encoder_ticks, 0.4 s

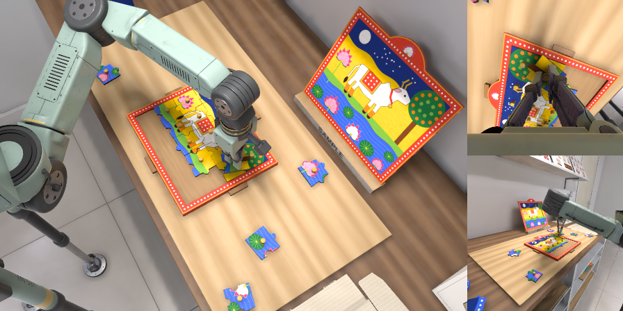R joints -46 109 81 115 70 90 -1, 642 -108 899, 1 0 -100, -94 -35 -1, 9. Torso joints 593. Base. Camera 406 -505 1764, 24 41 -88, 87 -50 0
1525,3288,2971,3355,2842,3068,2040,9,593,0,0,2048

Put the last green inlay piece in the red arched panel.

1481,3268,2933,3485,2832,3064,1722,0,593,0,0,2048
